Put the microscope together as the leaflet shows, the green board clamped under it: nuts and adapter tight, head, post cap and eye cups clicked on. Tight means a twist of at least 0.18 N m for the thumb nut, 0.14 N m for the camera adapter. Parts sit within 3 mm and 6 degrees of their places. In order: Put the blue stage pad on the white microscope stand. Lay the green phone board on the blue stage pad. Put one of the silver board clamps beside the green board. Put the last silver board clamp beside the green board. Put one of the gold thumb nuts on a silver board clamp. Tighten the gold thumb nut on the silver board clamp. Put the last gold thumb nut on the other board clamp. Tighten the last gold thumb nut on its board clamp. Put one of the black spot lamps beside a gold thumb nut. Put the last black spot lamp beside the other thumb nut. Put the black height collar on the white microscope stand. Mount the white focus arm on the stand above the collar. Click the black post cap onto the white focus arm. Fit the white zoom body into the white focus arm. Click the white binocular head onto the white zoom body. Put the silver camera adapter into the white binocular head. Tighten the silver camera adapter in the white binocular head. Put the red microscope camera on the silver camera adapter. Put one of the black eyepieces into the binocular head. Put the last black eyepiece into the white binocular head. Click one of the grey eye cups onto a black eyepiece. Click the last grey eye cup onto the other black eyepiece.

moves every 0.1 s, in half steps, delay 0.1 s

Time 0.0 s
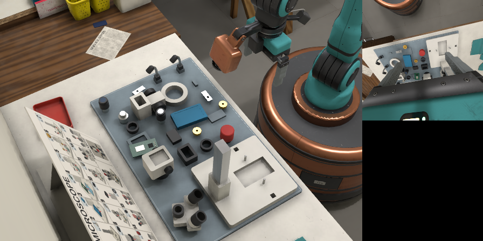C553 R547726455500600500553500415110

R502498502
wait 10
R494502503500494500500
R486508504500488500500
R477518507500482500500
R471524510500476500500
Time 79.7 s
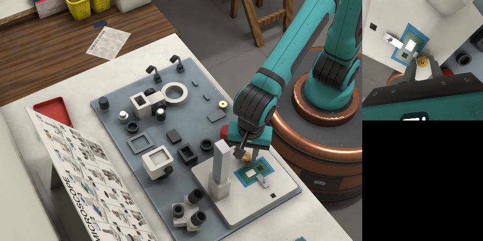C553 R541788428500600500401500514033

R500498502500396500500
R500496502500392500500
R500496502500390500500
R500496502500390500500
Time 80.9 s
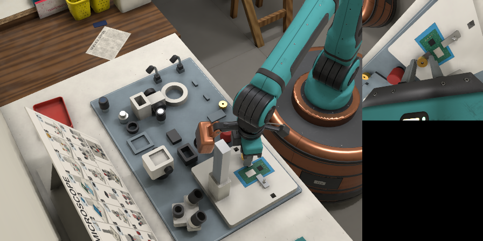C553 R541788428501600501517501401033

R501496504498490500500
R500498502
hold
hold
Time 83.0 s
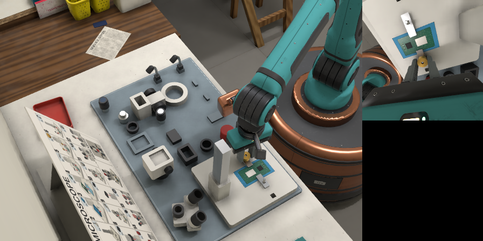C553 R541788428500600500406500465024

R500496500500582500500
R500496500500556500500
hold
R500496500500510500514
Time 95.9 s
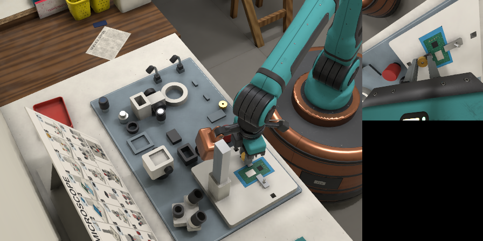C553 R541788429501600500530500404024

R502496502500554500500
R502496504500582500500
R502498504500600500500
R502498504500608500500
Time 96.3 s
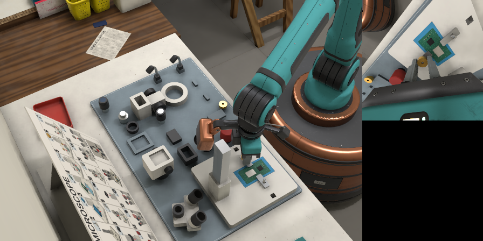C553 R541788429500600500496500400024

R502498502500610500500
R502498502500610500500
R502498502500612500500
R502498502500612500500
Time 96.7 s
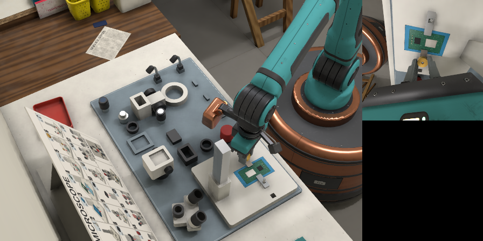C553 R541788428500600500435500424024

R502498502500612500500
R502496502500612500500
R502496502500608500500
R502496502500592500500
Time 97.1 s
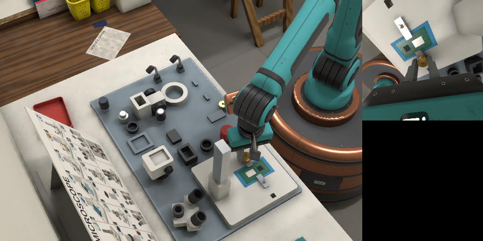C553 R541788428500600500402500481024

R502496502500572500500
R502496502500542500500
R502496502500520500500
hold
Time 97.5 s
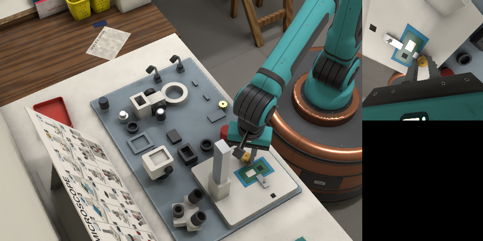C553 R541788428500600500402500521024

hold
hold
R502496502500500500515
R502496502500500500508
hold
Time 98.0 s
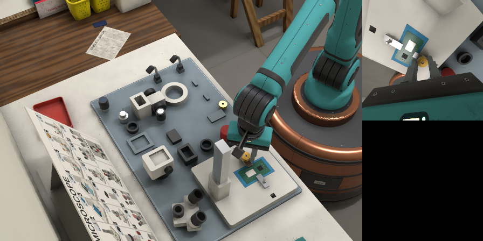C553 R541788428500600500402500522037

hold
R500498502500486500500
R500498502500460500500
R500498502500432500500
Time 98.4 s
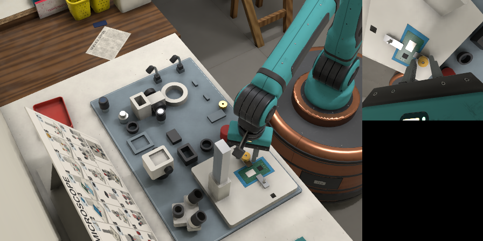C553 R541788428500600500402500521032

R498498502500410500500
R498498502500396500500
R500498502500390500500
R500496502500390500500
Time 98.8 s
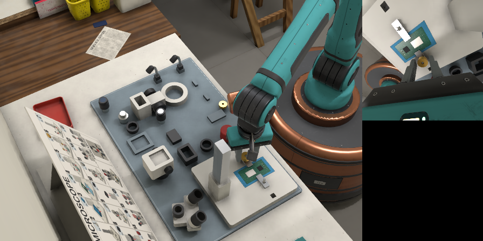C553 R541788428500600500404500472032

R502496504500390500500
R501496504498390500500
R500498502498390500500
R500496502498390500500
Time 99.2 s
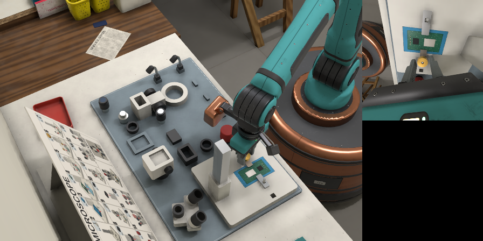C553 R541788428501600500442501418032

R500496502500390500500
R501496504500400500500
R501498504500418500500
R500498502498446500500
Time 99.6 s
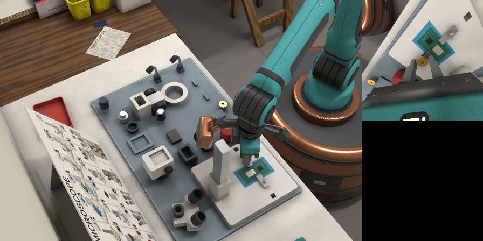C553 R541788429501600501505500400032

R500498502498472500500
hold
hold
hold
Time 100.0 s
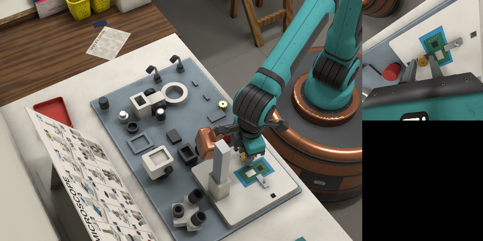C553 R541788429501600500530500405032

R500498502500500500467
hold
hold
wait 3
R501496504500504500500
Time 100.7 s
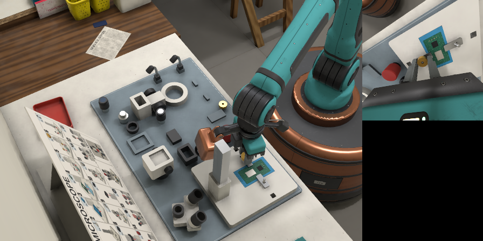C553 R541788429501600500530500405025

R502496502500526500500
R502496502500554500500
R502498502500582500500
R502498502500598500500
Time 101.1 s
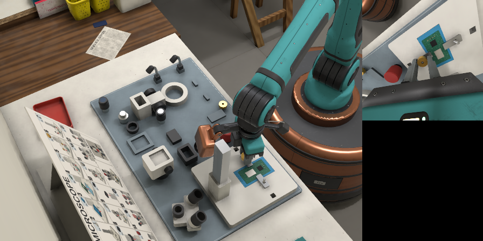C553 R541788429501600500517500401024

R502498502500608500500
R502496502500610500500
R502498502500610500500
R502498502500610500500
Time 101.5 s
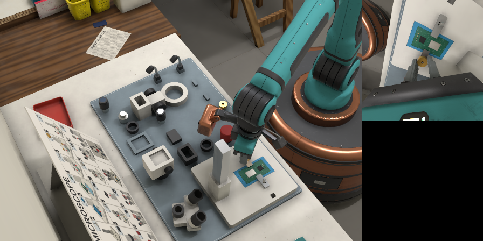C553 R541788429500600500456500410024

R504498499500610500500
R504498499500612500500
R504498499500610500500
R504496499500608498500
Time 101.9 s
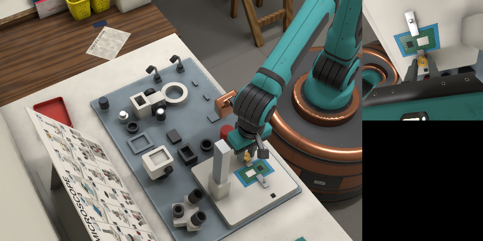C553 R541788429500600500409500457024

R502498500500592498500
R502498500500572498500
R502498502500542500500
hold
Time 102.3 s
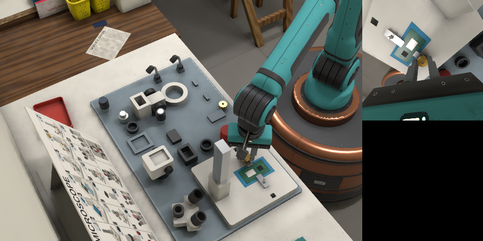C553 R541788428500600500401500514024

hold
hold
R502498500498500500514
R502498500498500500508
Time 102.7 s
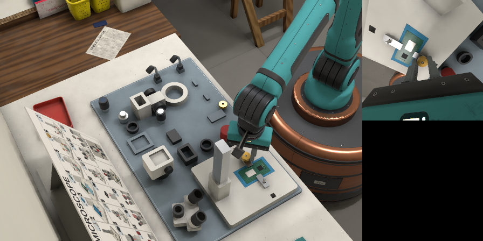C553 R541788428500600500403500523024

hold
hold
R500496502500494500500
R500496502500472500500
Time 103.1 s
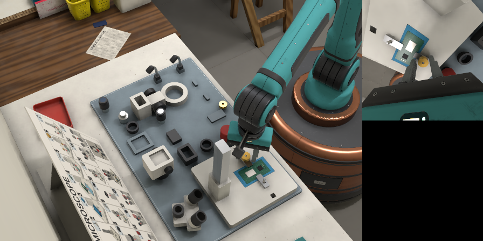C553 R541788428500600499403500523032

R500496502500446500500
R501498504500418500500
R501498504500402500500
R501498504500394500500
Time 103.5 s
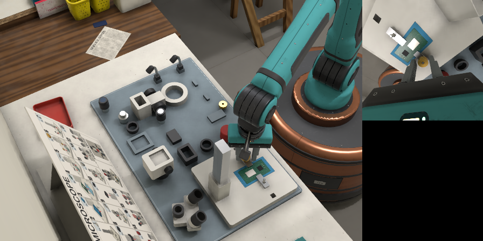C553 R541788428500600500400500496032

R501496504500390500500
R501496504500390500500
R500496502500390500500
R500498502500390500500
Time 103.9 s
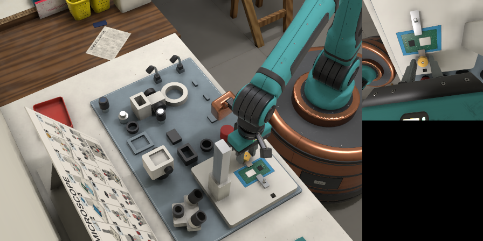C553 R541788429501600500424500435032

R500498502500390500500
R500498502498390500500
R500496502498394500500
R502496502498408500500
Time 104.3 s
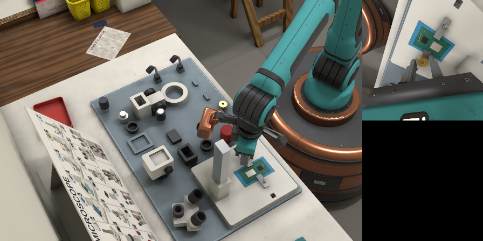C553 R541788429501600501481501402032

R502496502500430500500
R502498502500458500500
R500498502
hold
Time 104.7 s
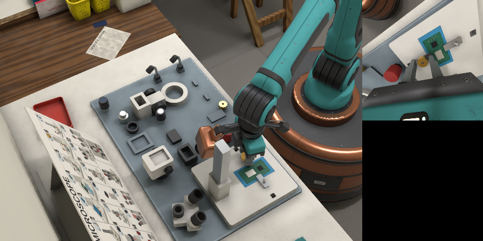C553 R541788429501600501528501404032

hold
R500498502498502500467
hold
hold
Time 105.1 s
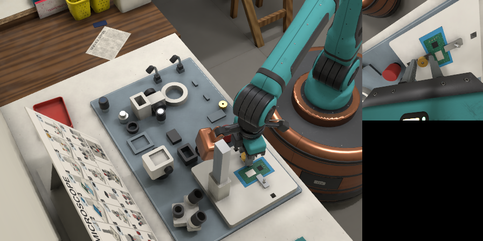C553 R541788429501600500530500405027

hold
R500496502500504500500
R500496502500526500500
R500496502500554500500
R500498502500582500500
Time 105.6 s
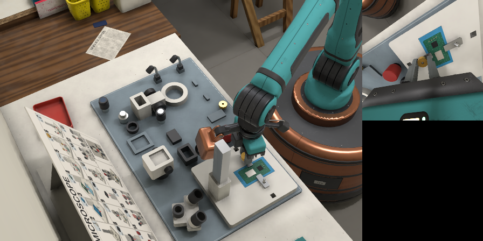C553 R541788429501600500526500403023

R500498502500598500500
R500498502500606500500
R500498500500610500500
R500498500500610500500
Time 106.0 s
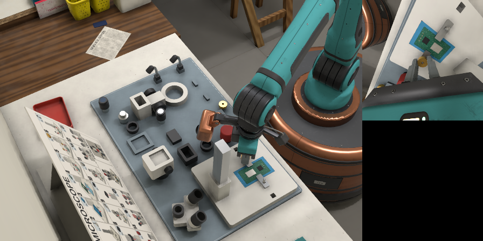C553 R541788429501600500471500404023

R500498502500610500500
R500498502500610500500
R500498502500610500500
R500498502500610500500
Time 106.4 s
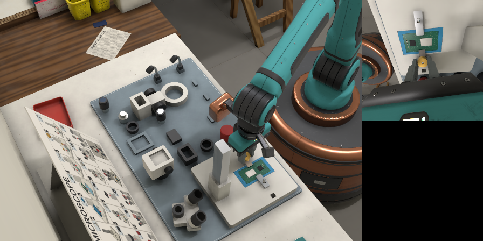C553 R541788428500600500418500443023

R501498504500606500500
R501498504500592500500
R501498504500570500500
R501498504500542500500
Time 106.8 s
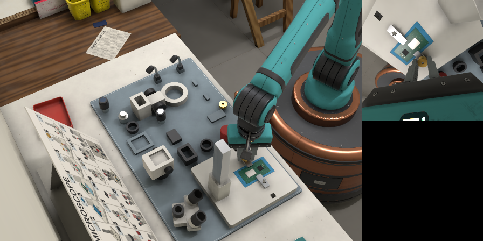C553 R541788428500600499400500504023

hold
hold
hold
R501498504500498500514
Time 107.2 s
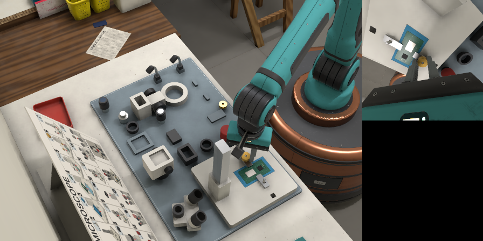C553 R541788428500600499403500523023

R501498504500498500510
hold
R500498502500500500500
R500498502500496500500
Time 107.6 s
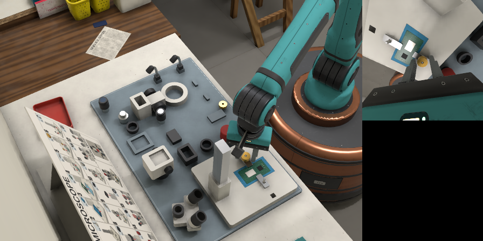C553 R541788428500600499402500522033

R500498502500474500500
R502496502500446500500
R502496502500418500500
R502496502500402500500
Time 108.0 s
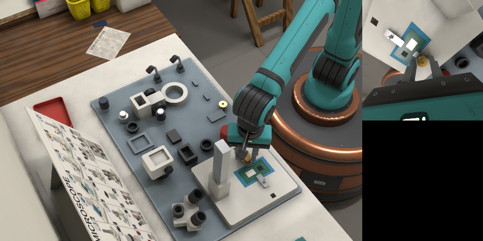C553 R541788428500600500400500503033

R500498502500392500500
R500498500500390500500
R500498500500390500500
R500496502500390500500
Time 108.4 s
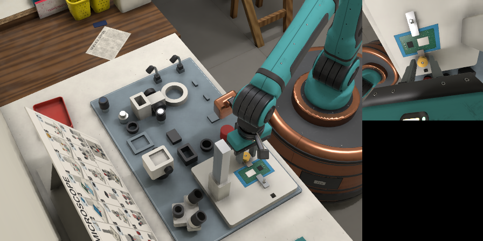C553 R541788428501600500419501442033

R500496502498390500500
R502496502498390500500
R502496502498390500500
R502496504500394502500
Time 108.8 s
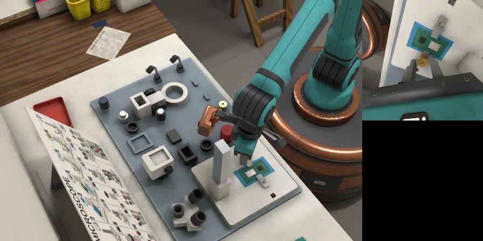C553 R541788428501600500473500404033

R501496504500408500500
R500496502500430500500
R498496502498458500500
hold
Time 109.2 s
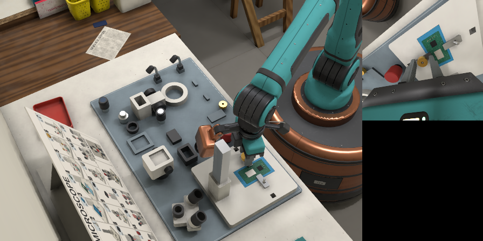C553 R541788429501600501526501403033

hold
R500498502
hold
R500498502500502500467
hold
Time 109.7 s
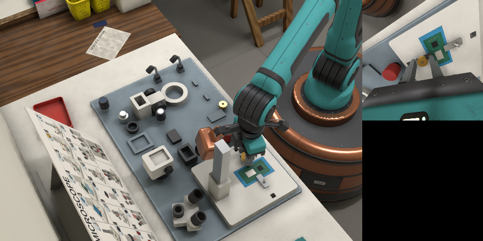C553 R541788429500600500530500405033

R500498502500500500500
hold
R500498502500504500500
R500498502500526500500
R500496502500554500500
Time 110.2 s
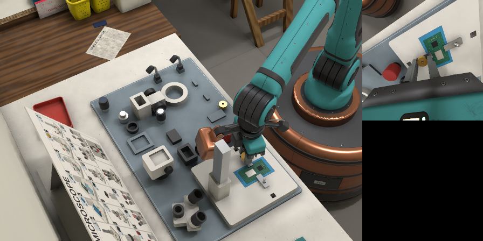C553 R541788429500600500528500404024

R500496502500582500500
R501496504500598500500
R501496504500606500500
R501496504500610500500
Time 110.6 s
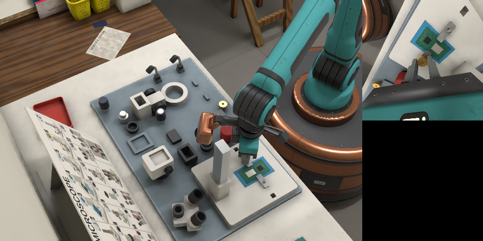C553 R541788429500600500479500402024

R501496504500610500500
R500496502500610500500
R500496502500610500500
R500496502500610500500
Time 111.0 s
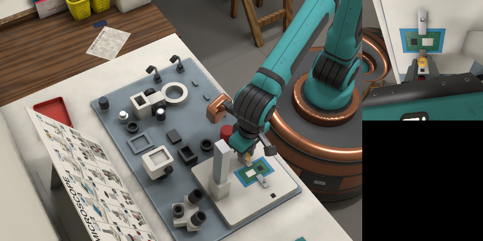C553 R541788429500600500423500436024

R500496502500610500500
R500496502500606500500
R500498502500592500500
R500498500500570500500
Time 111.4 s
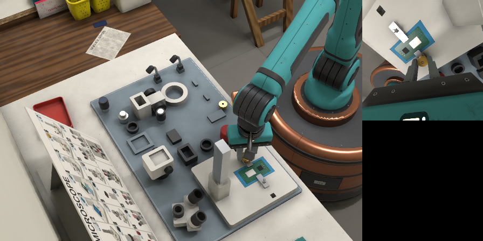C553 R541788428500600500400500497024

R500498500500542500500
hold
hold
hold
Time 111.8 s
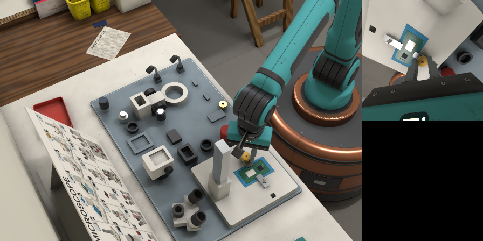C553 R541788428500600500403500523024

R500498500500500500514
R500498500500500500508
hold
hold
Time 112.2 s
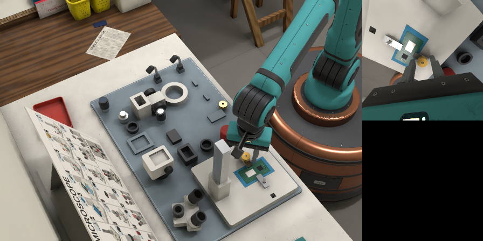C553 R541788428500600500403500523032

R502496504498494500500
R501498504498472500500
R501498504500446500500
R500498502500418500500
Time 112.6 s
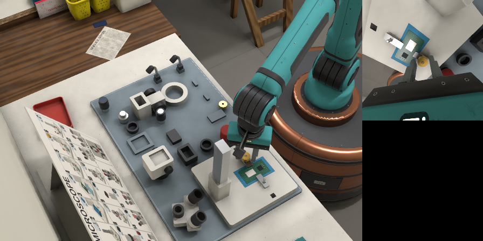C553 R541788428500600499401500514032

R502496502500402500500
R502496502500392500500
R502496502500390500500
R500498502500390500500
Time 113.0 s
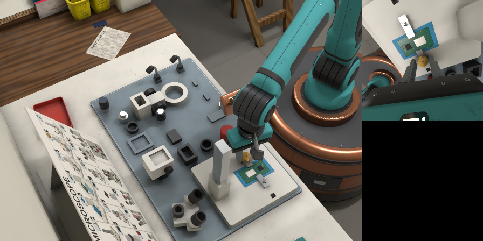C553 R541788428501600500410501456032

R500498502498390500500
R500498502498390500500
R500496502498390500500
R500498502500390502500
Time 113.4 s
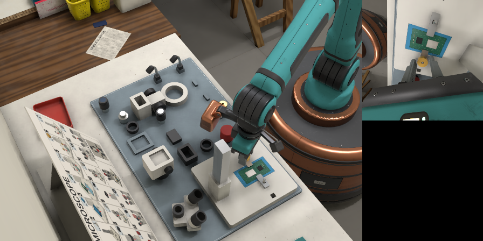C553 R541788428501600500457500410032

R498498502500394502500
R500498502500410500500
R498496502498430500500
R500496502498458500500
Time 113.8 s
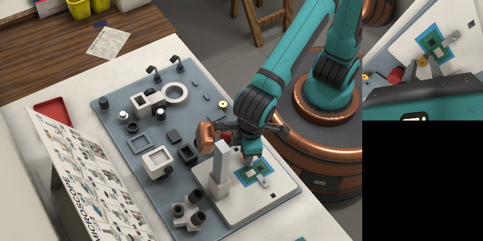C553 R541788429500600501517501401032

hold
R500498502
hold
hold
R500498502500500500467
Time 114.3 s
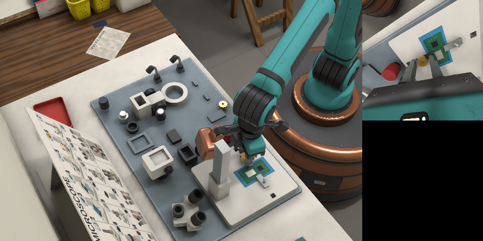C553 R541788429500600500530500405032

hold
hold
hold
R500496502500516500500
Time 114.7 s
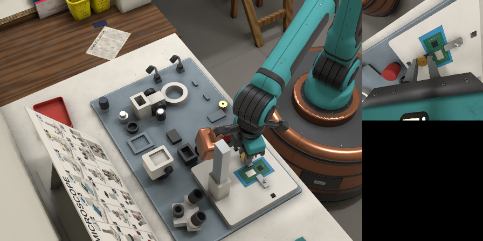C553 R541788429500600500530500405024

R500496502500540500500
R502496502500568500500
R502498502500590500500
R502498502500604500500
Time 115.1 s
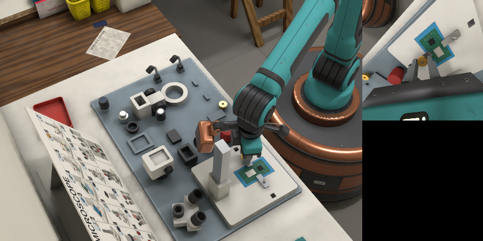C553 R541788429500600500504500400024

R502498502500610500500
R502496502500610500500
R502496502500610500500
R502496502500610500500
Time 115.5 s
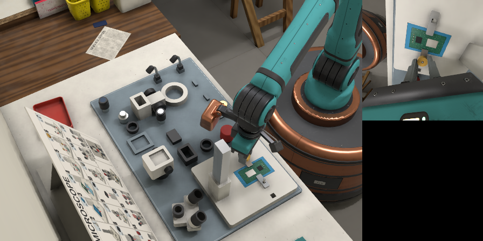C553 R541788429500600500441500419024

R502496502500610500500
R502496500500610500500
R502494500500610500500
R500496500500600500500
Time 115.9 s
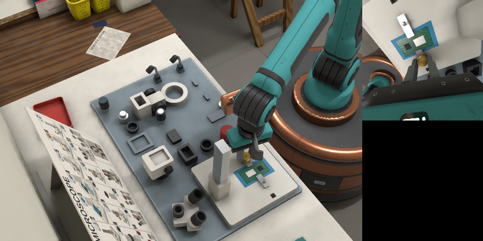C553 R541788429500600500404500473024

R500496500498582500500
R500496500498556500500
R500496500498530500500
hold
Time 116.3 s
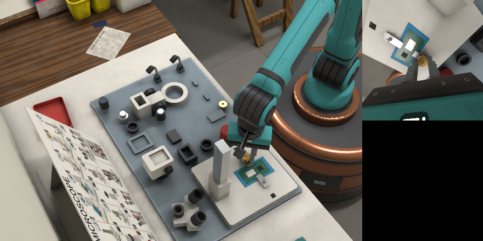C553 R541788429500600500402500520024

hold
hold
R498496500498500500514
R498496500498500500508
hold
